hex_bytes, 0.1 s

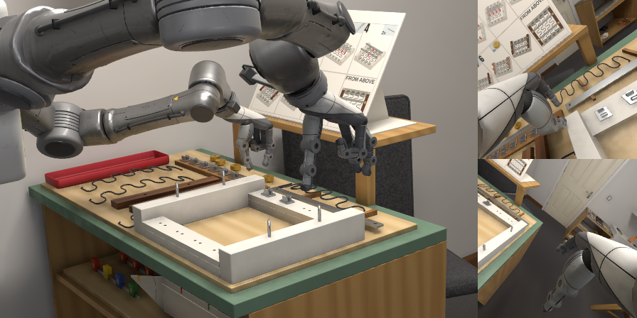R 129 356 1187, 0 100 0, 81 0 58, 104, tips 9 -10 133, 26 112 135, 7 113 135, -11 43 72. L 19 493 1759, 3 100 2, -81 3 -59, 15, tips 15 -29 134, 16 -73 135, 7 -47 80, -11 -43 71. Base. Camera 592, -1 26 96, 100 5 0

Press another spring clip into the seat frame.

8008008008008008000008008008008008008008008008008008008006E27C780D800800800DB8800800800800800800800800800800800800800800800
